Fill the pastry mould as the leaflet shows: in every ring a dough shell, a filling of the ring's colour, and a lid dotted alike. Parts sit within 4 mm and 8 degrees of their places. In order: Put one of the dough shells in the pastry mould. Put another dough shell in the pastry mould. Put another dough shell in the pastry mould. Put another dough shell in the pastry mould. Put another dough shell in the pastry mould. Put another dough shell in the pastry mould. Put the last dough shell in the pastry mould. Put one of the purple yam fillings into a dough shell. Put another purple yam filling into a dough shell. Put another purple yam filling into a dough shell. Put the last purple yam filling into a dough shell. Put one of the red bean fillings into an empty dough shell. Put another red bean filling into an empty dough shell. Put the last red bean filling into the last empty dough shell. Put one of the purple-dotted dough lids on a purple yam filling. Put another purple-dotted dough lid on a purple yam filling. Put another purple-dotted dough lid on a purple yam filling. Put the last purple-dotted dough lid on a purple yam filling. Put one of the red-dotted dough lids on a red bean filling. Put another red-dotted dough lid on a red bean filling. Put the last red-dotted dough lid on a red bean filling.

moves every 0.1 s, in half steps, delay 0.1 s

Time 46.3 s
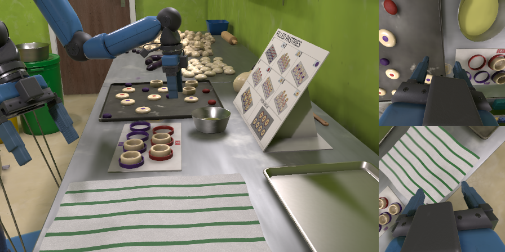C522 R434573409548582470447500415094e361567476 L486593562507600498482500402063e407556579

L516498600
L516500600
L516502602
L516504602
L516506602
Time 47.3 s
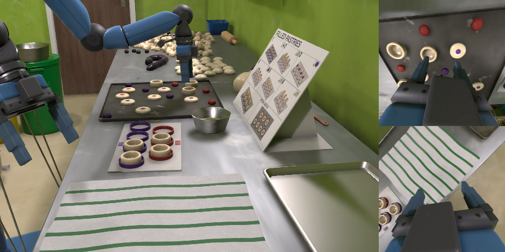C522 R434573409548582470447500415094e361567476 L494596615506600498482500402063e414551599

L504514534
L502512520
L502508510
L502504504
hold
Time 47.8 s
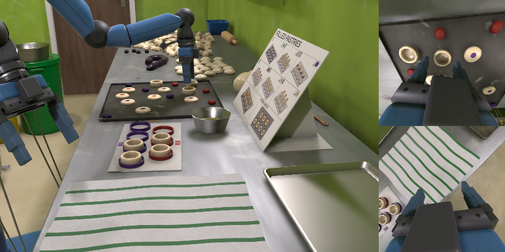C522 R434573409548582470447500415094e361567476 L495599622506600499482500402063e415550602

L500500500
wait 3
L498508498
L496518494
L498528494
L500534498
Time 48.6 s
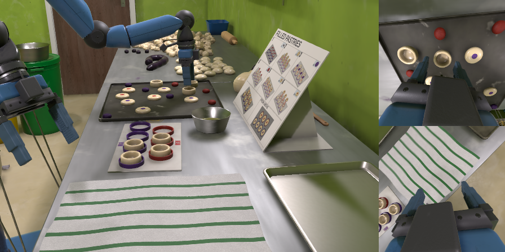C522 R434573409548582470447500415094e361567476 L495601622507600499482500402063e415551601

L498528500
L498520500
L500512500
L500508500
hold
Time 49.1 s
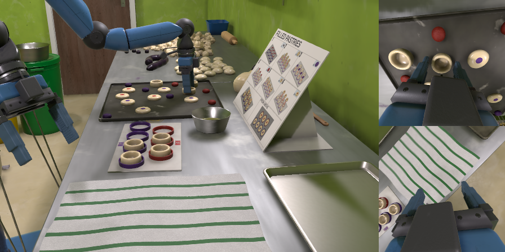C522 R434573409548582470447500415094e361567476 L495608621506600499482500402063e414551601

hold
hold
L500500500500500498487
hold
L500500500500500500500
L500498500
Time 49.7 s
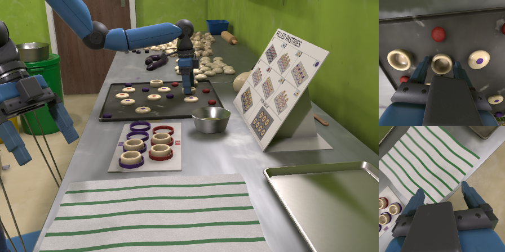C522 R434573409548582470447500415094e361567476 L495609621507600499482500402063e414551601

hold
hold
L500494500
L500482500
L496468492
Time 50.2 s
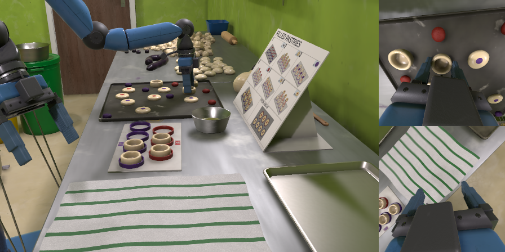C522 R434573409548582470447500415094e361567476 L495608621507600499482500402051e414551601

L492458478
L486458458
L478464436
L470472416
L468476406
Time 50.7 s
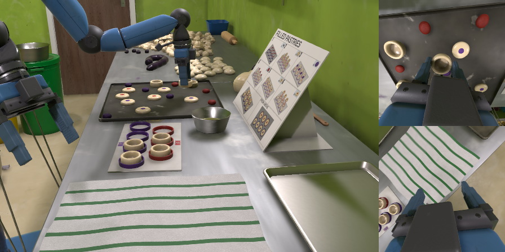C522 R434573409548582470447500415094e361567476 L490597607507600499482500402051e409555595

L466482402
L466486400
L466490398
L466492396
L466494396
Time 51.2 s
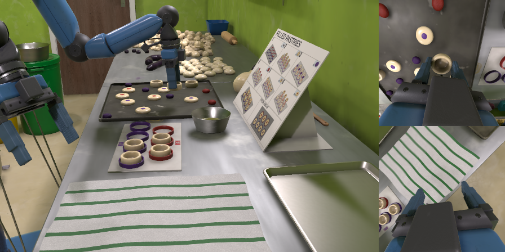C522 R434573409548582470447500415094e361567476 L481593579508600499482501402051e401560585

L464494398
L466496398
L466498398
L466500398
L466500398
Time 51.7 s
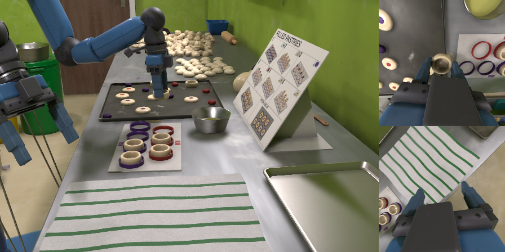C522 R434573409548582470447500415094e361567476 L472592554507600499482501402051e396561578

L466502398
L466504398
L468506404
L470506412
L474508426
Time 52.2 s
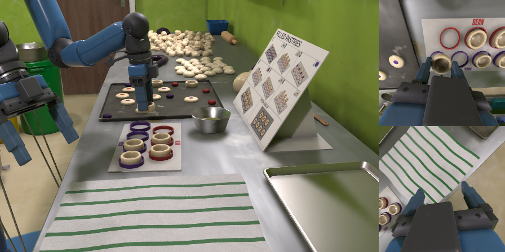C522 R434573409548582470447500415094e361567476 L462593526507600499482501402051e394560569

L480510440
L486510456
L490510470
L494508482
L498506492
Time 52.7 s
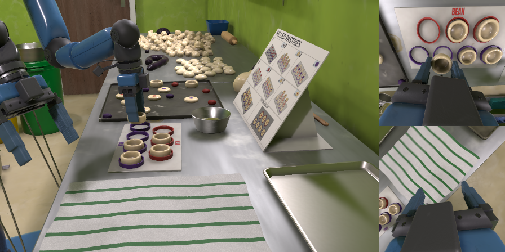C522 R434573409548582470447500415094e361567476 L457596512507600499482500402051e394559562

L500502498
L500502500
hold
hold
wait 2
L500508500
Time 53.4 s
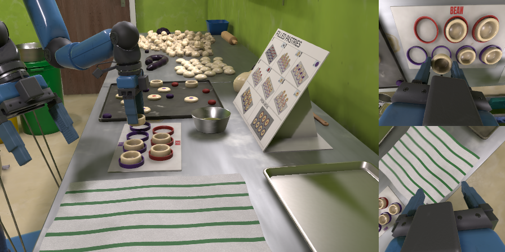C522 R434573409548582470447500415094e361567476 L458597512507600499482500402051e394559562

L500518502500500502500
L498530502
L500534500
L500530500
L500520500
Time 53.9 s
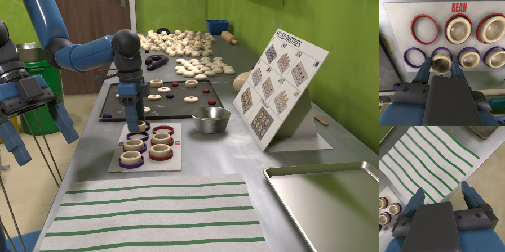C522 R434573409548582470447500415094e361567476 L458603512506600499482500402051e393559563

L498516500
L500512500
L500510500
L500508500
hold
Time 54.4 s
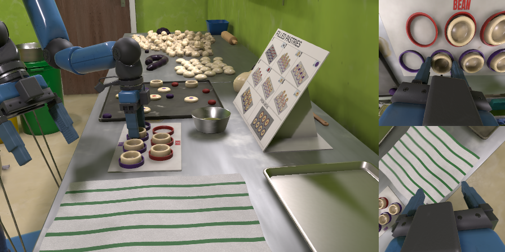C522 R434573409548582470447500415094e361567476 L458608512506600499482500402051e393559563

hold
hold
L498498500500500500512
hold
L500500500
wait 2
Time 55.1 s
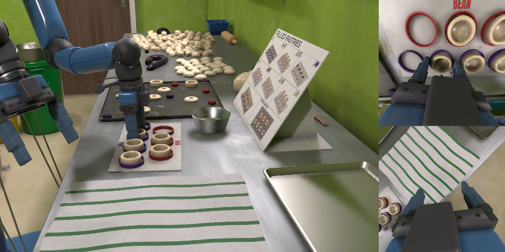C522 R434573409548582470447500415094e361567476 L457608512506600499482500402063e393559564

hold
L500492500
L500480500500500498500
L500470508
L500460522498500496500
L502460544498500494500
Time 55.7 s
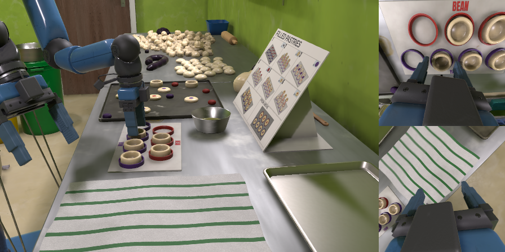C522 R434573409548582470447500415094e361567476 L458603513508600498482500402063e392560565

L502466568
L502474588500500498500
L504478600500500498500
L504484606500500498500
L502488606
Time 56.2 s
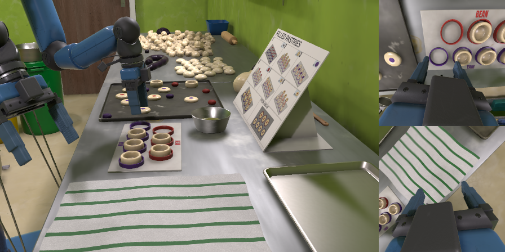C522 R434573409548582470447500415094e361567476 L458595533511599497482499402063e387563573

L502490606502500498500
L503492608
L503494608
L503494608
L503496608
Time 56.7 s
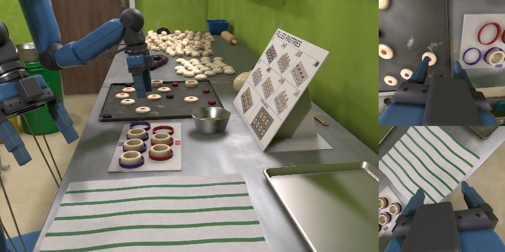C522 R434573409548582470447500415094e361567476 L459593565512599497482499402063e380566584

L505498608
L505498608
L503500610
L503502610
L505502608
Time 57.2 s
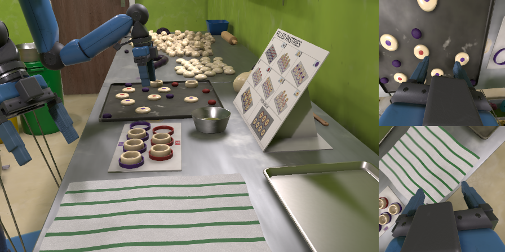C522 R434573409548582470447500415094e361567476 L460592595512599497482499402063e380566590

L505502608
L505504610
L505506610
L505508610502500502500
L502510604
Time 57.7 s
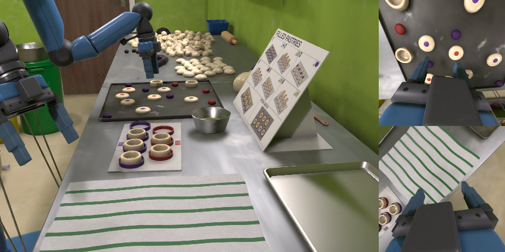C522 R434573409548582470447500415094e361567476 L461593625512599497482499402063e387564598

L502512594502500502500
L502512580502500502500
L502512566502500504500
L500514548
L500514530502500502500
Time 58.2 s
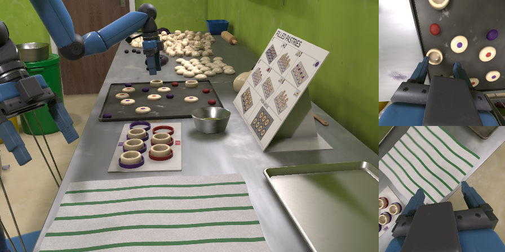C522 R434572409548582470447500415094e361567476 L461596646509600498481499402063e392561605

L500510516
L500506508500500502500
hold
L500502500
hold
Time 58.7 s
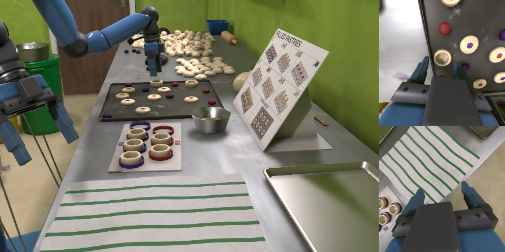C522 R434573409548582470447500415094e361567476 L461599651507600498481499402063e393560608

L500500500
hold
hold
L500508498502500502500
L500516496
L500528496
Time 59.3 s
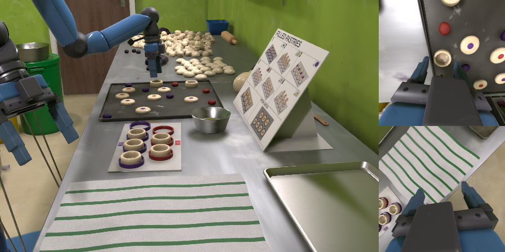C522 R434573409548582470447500415094e361567476 L461600650507600499481500402063e393560607

L500534498
L500530498
L498520500
L498512500
L500508500
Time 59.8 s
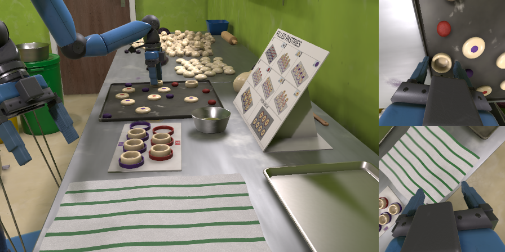C522 R434573409548582470447500415094e361567476 L461608650507600499481500402063e392561606

L500504500
hold
hold
L500500500500500500487
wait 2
L500498500
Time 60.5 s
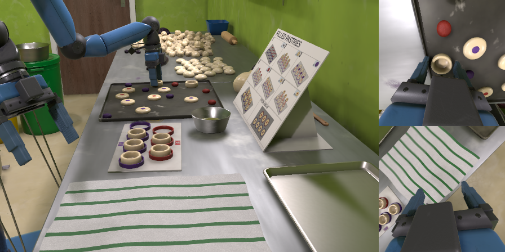C522 R434573409548582470447500415094e361567476 L461609650507600499481500402056e392561606

L500496500
L500486500
L500474498
L502464484500500498500
L504460466
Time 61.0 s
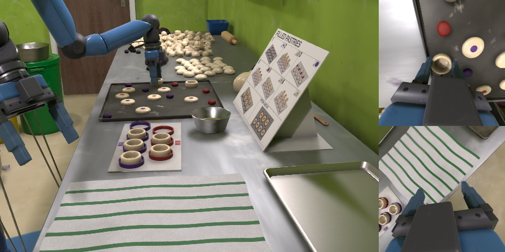C522 R434573409548582470447500415094e361567476 L461605649507600499481500402050e392561606

L506464442500500498500
L510468420500500498500
L512476404
L514480398498500498500
L512484394
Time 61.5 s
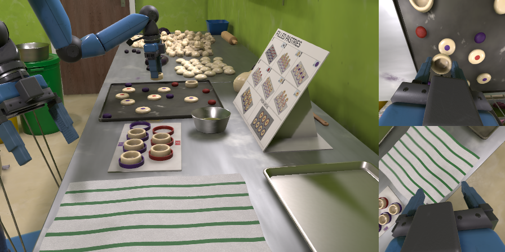C522 R434573409548582470447500415094e361567476 L464596632509600499482501402050e390563600

L511486392
L511490392
L513492392
L513494392
L513494392
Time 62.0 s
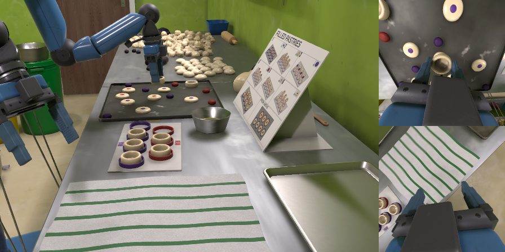C522 R434573409548582470447500415094e361567476 L467593602509600499482501402050e388564591

L513496392
L513498392
L513498392
L511500392
L511500392500500500500
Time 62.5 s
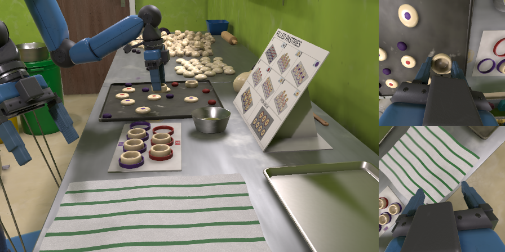C522 R434573409548582470447500415094e361567476 L470592569509600499482501402050e392563582

L513502392
L513504392
L513506392
L512506402498500502500
L510506414
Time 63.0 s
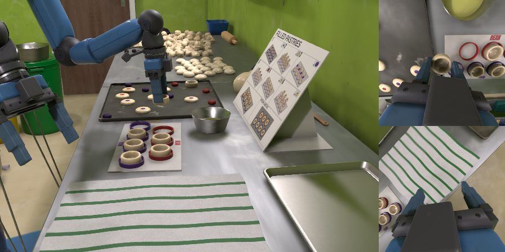C522 R434573409548582470447500415094e361567476 L474593539509600500482501402050e400558570

L508508428
L506510442
L504510460500500502500
L504508476
L502506488
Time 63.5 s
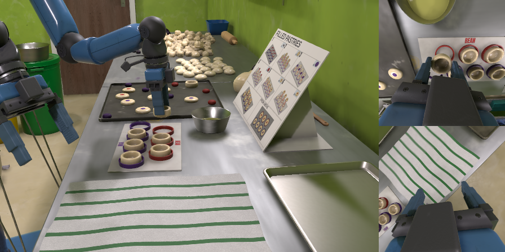C522 R434573409548582470447500415094e361567476 L475596523507600500482501402050e404554563

L500506496
hold
hold
hold
hold
L500500500500500502500
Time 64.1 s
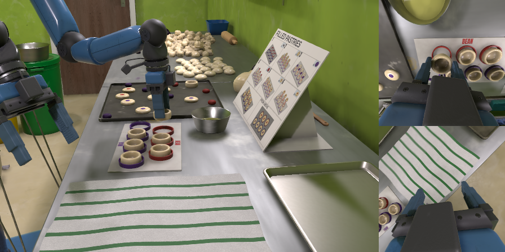C522 R434573409548582470447500415094e361567476 L475597522507600499482501402050e404554563

hold
hold
hold
L500508500
L500518500
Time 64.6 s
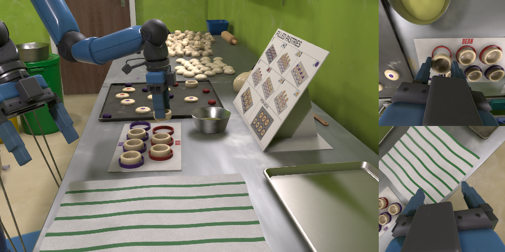C522 R434573409548582470447500415094e361567476 L476598522506600499482501402050e405554563

L498530500
L498536500
L500530500498500498500
L500520500
L500514502
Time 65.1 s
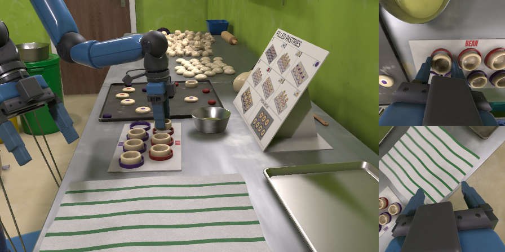C522 R434573409548582470447500415094e361567476 L475606522507600499482500402050e403555564

L500512500
L500510500
L500508500
hold
hold
